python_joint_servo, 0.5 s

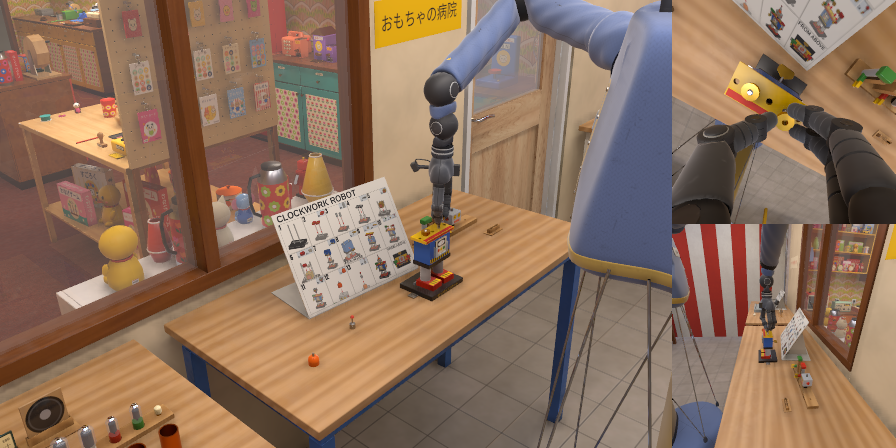R joints 105 48 -125 129 -65 -8 -116, 570 -264 221, 3 -1 -100, 21 -98 1, 13, tips 0 -20 176, 15 13 178, -15 18 178. Torso joints 891. Base. Camera 20 1373 1000, 43 -80 -42, -89 -46 -5
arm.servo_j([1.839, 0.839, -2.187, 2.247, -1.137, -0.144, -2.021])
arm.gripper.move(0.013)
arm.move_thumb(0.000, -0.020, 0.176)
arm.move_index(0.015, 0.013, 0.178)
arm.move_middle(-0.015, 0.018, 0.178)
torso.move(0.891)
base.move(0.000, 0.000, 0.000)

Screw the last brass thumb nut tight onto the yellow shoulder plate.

arm.servo_j([1.787, 0.856, -2.144, 2.242, -1.153, -0.185, -2.033])
arm.gripper.move(0.000)
arm.move_thumb(0.000, -0.013, 0.174)
arm.move_index(0.015, 0.007, 0.175)
arm.move_middle(-0.015, 0.012, 0.176)
